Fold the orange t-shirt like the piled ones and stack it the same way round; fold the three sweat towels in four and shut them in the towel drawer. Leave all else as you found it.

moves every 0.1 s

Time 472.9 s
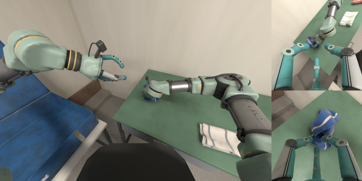C542 R525619376499574567598513487028t500479647i520511646m481511647e590557318 L483551334574553542552496415050t500533647i528484647m472484647e377548294 E500542

R500504504501488489500t500507497i492495497m509495496
R499505505501486488500t500501500i498499500m501499500
R499506506502486487500t500504498i496498498m505497498
R499507506502486487500t500497502i502501502m497502502
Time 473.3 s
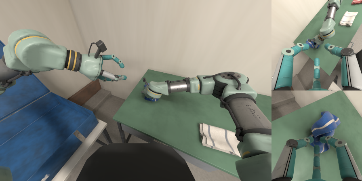C542 R524621378499573568600499502020t500482645i516509645m485509645e589555319 L483551334574553542552496415050t500533647i528484647m472484647e377548294 E500542

R499507506502486487500t500498501e491495504
R500507507501486487500
R500507507501486487500t500499500
R500508507501486488500
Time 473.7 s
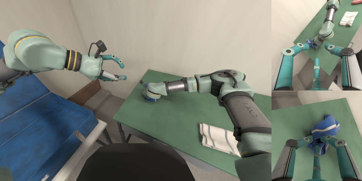C542 R524624381499572569597484517025t500479647i518510647m482510647e586554320 L483551334574553542552496415050t500533647i528484647m472484647e377548294 E500542

R500508507501490492500
R501508507
R500508507
R501508508
